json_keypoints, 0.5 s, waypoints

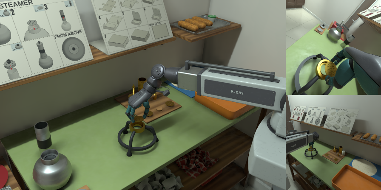R 636 130 937, 1 2 -100, 47 88 2, 44, tips 15 16 122, 24 75 123, 6 74 123, -8 28 65, -17 31 57. Base. Camera 21 998 1709, 48 -71 -52, -82 -58 3
{"arm": {"points": [635.4, 127.6, 1056.5, 621.2, 101.6, 936.0, 650.9, 157.7, 937.1], "thumb": [15.0, 15.9, 121.8], "index": [23.6, 74.9, 122.9], "middle": [6.0, 74.2, 123.1], "ring": [-8.2, 28.2, 65.2], "little": [-17.0, 30.8, 56.7]}, "base": [0.0, 0.0, 0.000]}

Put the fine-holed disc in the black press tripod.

{"arm": {"points": [633.2, 138.4, 1055.0, 623.0, 119.0, 934.5, 645.2, 162.7, 935.6], "thumb": [15.2, 27.4, 119.9], "index": [22.8, 68.5, 122.2], "middle": [6.0, 67.7, 121.7], "ring": [-8.4, 28.4, 64.6], "little": [-16.6, 30.9, 57.5]}, "base": [0.0, -0.1, 0.000]}
